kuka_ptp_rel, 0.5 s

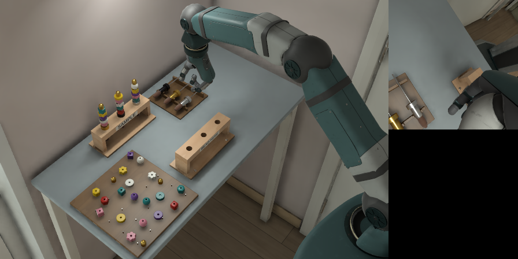R joints -1 47 63 73 156, 704 6 144, 50 25 -83, -76 -33 -56, 16, tips 15 25 125, 15 69 125, 6 43 75. Torso joints 581. Base. Camera -91 673 1090, 51 -44 -74, -64 -76 2

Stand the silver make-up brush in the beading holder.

PTP_REL {A1 1.93, A2 13.51, A3 -14.93, A4 7.85, A5 9.51}
GRIP(16.8)
